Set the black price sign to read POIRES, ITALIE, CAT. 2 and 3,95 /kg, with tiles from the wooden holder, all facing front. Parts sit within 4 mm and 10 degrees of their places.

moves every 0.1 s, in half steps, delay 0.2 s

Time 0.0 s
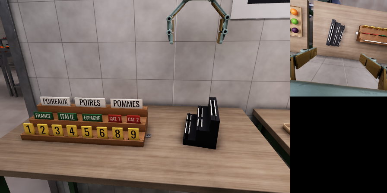C522 R549522443500600500401500512176e581378347

hold
B500501505
B500504519
B500509537
B500513552
B501515562
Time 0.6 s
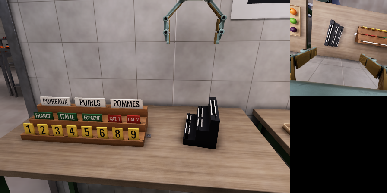C522 R539522441499600500400499507176e577377346

B502515565
B502513561
B502511550
B501507535
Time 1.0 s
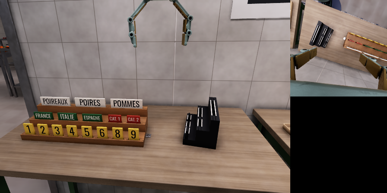C522 R504522428501600500401501488176e558378342

B501504517
hold
hold
hold
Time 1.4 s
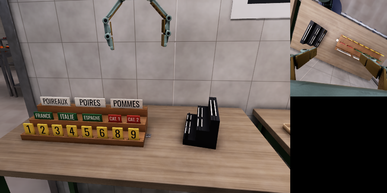C522 R492522422501600501402501482176e552378339

hold
hold
hold
hold
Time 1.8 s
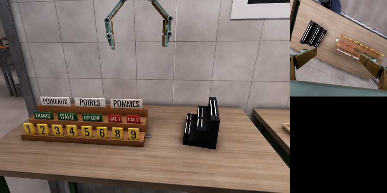C522 R493522422500600500402500482176e553378340

R496500502500496500460
R486500503500492500460
R465500511500478500460
R440500517500462500500
R410504525500444500460
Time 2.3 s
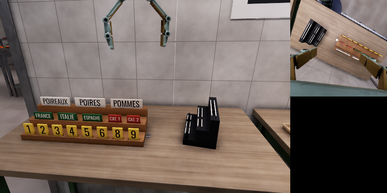C522 R489521423500600500403500474165e551378341

R388506531500430500460
R374518537500422500460
R368534540500418503460
R369564539502418504460
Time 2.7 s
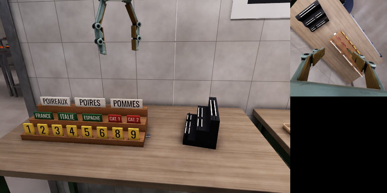C522 R467523429502600499427501431107e536387350

R378590535502422504460
R399608528502436504460
R424612522503454506460
R456602514504472507466
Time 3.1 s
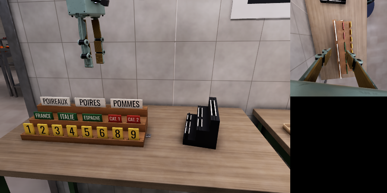C522 R442540437503600498475499403050e515403363

R479590508503486506500
R496566502
R500546500
R501524499
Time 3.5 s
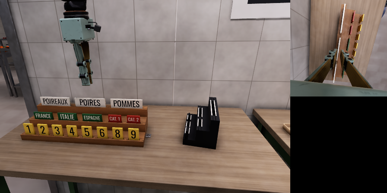C522 R435559439502600499489499401016e506413369

R500512500
R500504500
hold
hold
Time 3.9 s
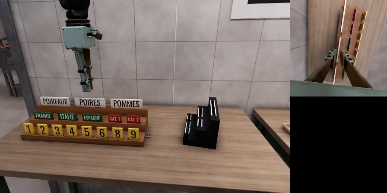C522 R435562438501600500488500401016e506413370

hold
R501508501
R501518501
R500532503
R499540501
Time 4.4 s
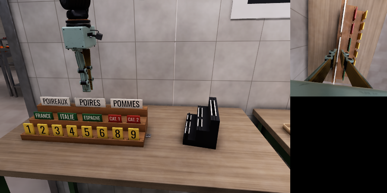C522 R436563438501600500488500401016e506414370

R500544500
R501540499
R500532500
R500524500
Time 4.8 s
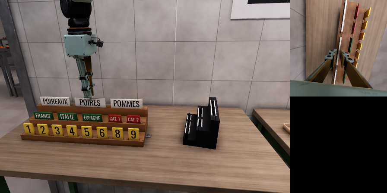C522 R436572439501600500488500401016e503418373

R500516500
R500508500
hold
hold
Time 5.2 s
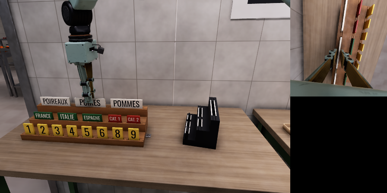C522 R436577439501600500488500401016e502419374

R500500500500500500484
hold
hold
hold
hold
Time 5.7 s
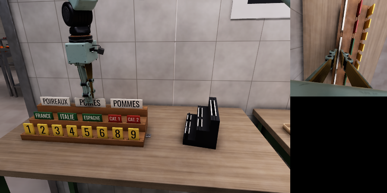C522 R436577439501600500488500401006e502419374

hold
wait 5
R499492499
R499480499
R501452499
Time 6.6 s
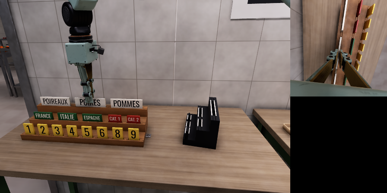C522 R436577439501600500488500401005e502419374

R503428500
R506414500500502500500
R513422498500506500500
R535446495499514499500
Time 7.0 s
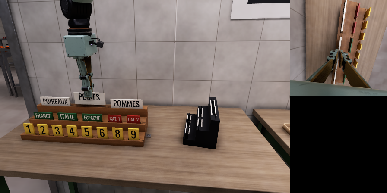C522 R436565438500600501488501401005e507413370

R559470490499522499500
R590490487497534500500
R613496483497542500500
R630498480499548499500
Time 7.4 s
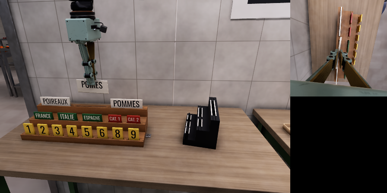C522 R445555437500600501476501403005e516404366

R635500480498550496500
R637500478498552496500
R635500480498552496500
R635498480497552494500
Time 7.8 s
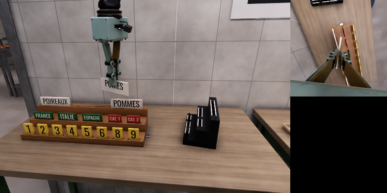C522 R472555433498600501443500418005e533393361

R635498480497550494500
R635500480497550494500
R637498478497552494500
R635500480498552496500
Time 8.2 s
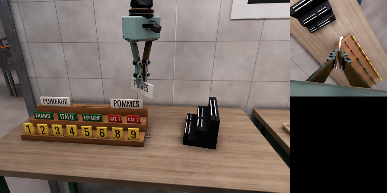C522 R501555429498600501416499445005e549386357

R637500481498552496500
R638500480497552494500
R635498480497550494500
R630500480498548493500
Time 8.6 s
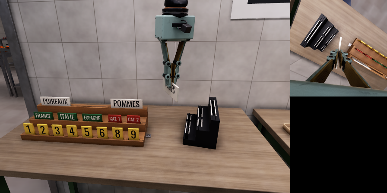C522 R530555424497600501402497481005e564380353

R623500481498546493500
R602502486498538493500
R578504491498530493500
R545508493498518493500
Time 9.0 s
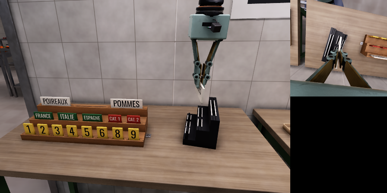C522 R557555420497600501401497516005e576377349

R521514498500508494500
R507514501
R501512501
R500508500
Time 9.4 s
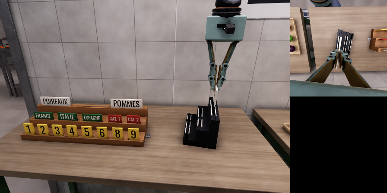C522 R565557419500600500404500528005e578377350

hold
hold
hold
R500508500
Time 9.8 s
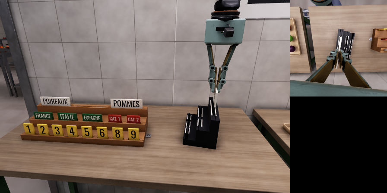C522 R566559419500600500404500527005e578378351

R499516499
R499528499
R499536499
R500538500
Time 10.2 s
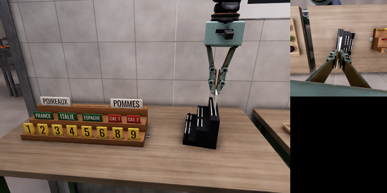C522 R565562418500600500404500527005e577379354

R500534500
R500528500
R500522500
R500512500
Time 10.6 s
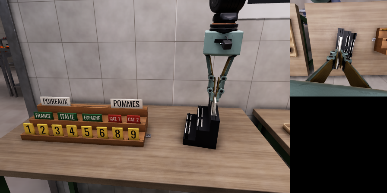C522 R565570418500600501404500527005e576382360

R500506500
R500506500
hold
hold
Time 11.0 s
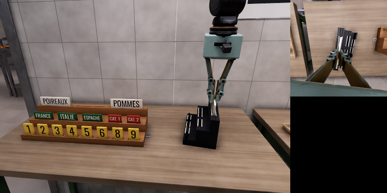C522 R565571418500600500404500527005e576383362

R500506500500500500510
hold
hold
hold
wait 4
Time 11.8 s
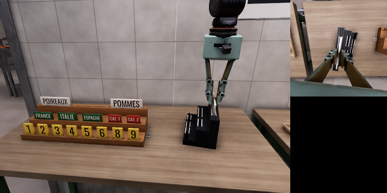C522 R565572418500600500404500527016e576383363

R500496500
R500488500
R500470500
R500448500
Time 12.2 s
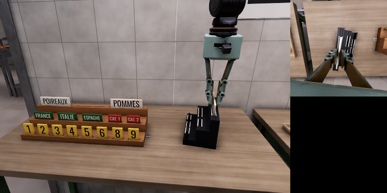C522 R565570418500600500404500527016e576383361

R492438500500498500500
R477444501499492501500
R452462504497484500500
R424482505499476499500
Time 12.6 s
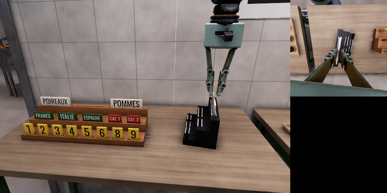C522 R563559418500600501403500525016e577378351

R394496507500466500500
R377502507499460501500
R369502505499456501500
R363502505499456504500
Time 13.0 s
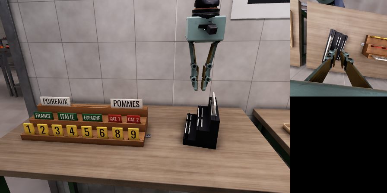C522 R543556420502600500400502502016e567379351

R363500505500456506500
R363502508500456506500
R362502506500454506500
R363502508497454506500
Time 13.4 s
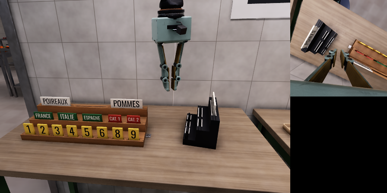C522 R514556421503600500405503470016e552383353

R363500508497456506500
R362502506500456506500
R363502505500456506500
R363502508500454506500
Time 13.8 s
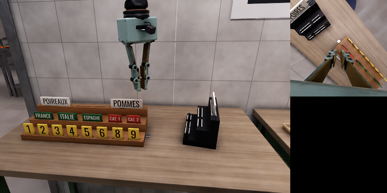C522 R486556422503600500419502441016e536389356

R362504509499454507500
R362502506500456506500
R363504508500456506500
R363510508500456506500
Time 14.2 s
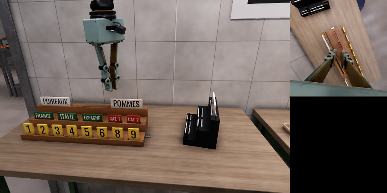C522 R457556423502600500443501418016e520398358

R366524507500456506500
R370544506500458506500
R386568507500462506500
R410586505502470507500
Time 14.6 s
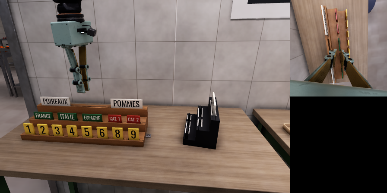C522 R428560424502600499472500404016e502411362

R439590506502480507500
R466584504503490506500
R486570503503496506500
R497552500
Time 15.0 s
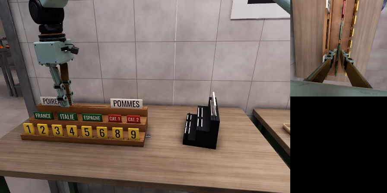C522 R414578425502600499487499401016e489425367

R501534501
R501520501
R501508501
hold
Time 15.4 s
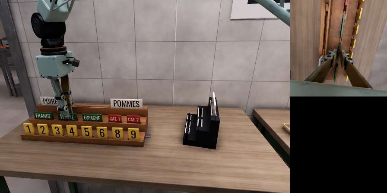C522 R414586425500600500488500401016e487429368

hold
hold
R500500500500500500484
R499500499
hold
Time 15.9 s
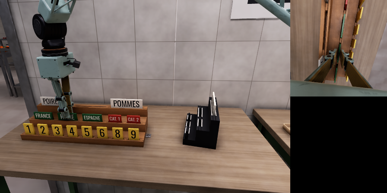C522 R414587425500600500488500401016e487428368

hold
hold
hold
hold
